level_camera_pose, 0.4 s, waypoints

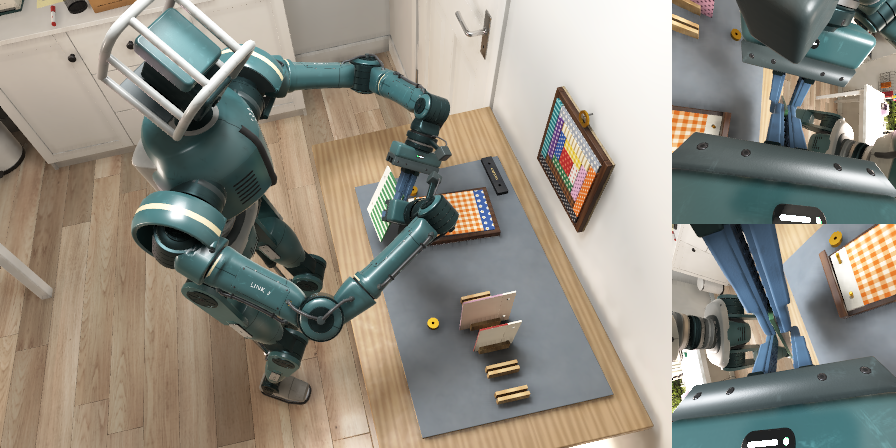R 14 1038 728, -42 74 53, 87 49 1, 19. L 35 1002 748, -38 69 -61, -87 -49 -2, 3. Base. Camera 1237, -9 82 57, 99 11 0
R503760432458574553587549501019 L509750437462569439413451498003 B500500500

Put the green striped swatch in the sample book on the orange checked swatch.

R504759432458574553587549501030 L509751438462568437414449497000
